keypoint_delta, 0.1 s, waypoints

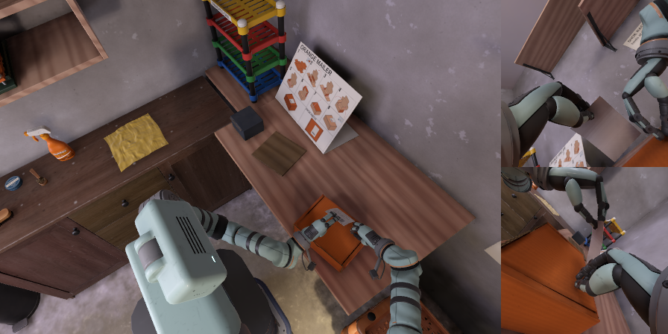R 235 1025 358, -21 91 37, -44 -42 79, 0, tips 13 36 103, 18 47 105, 4 47 105. L 161 940 382, 75 37 55, -32 93 -19, 0, tips 14 -38 103, 18 -44 105, 3 -42 105. Base. Camera 1941, -10 84 54, 99 12 0

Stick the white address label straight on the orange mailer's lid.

R499503501507506490497497509t498488503i500500500m500500500 L499497501501500500501500500t503474485i497528482m502517487 B500500500
